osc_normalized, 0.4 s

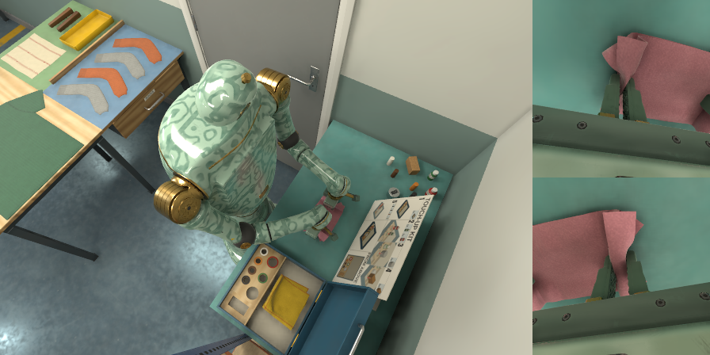R 365 44 14, 0 4 -100, 1 -100 -4, 15. L 367 187 21, 1 1 -100, 1 -100 -1, 7. Base. Camera 447 -332 1288, -28 33 -90, 83 55 -6

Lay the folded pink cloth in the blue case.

[-0.001, 0.014, -0.003, 0.000, -0.005, 0.001, 0.89, 0.000, 0.000, 0.000, 0.000, 0.000, 0.000, 0.89, 0.000, 0.000, 0.000]
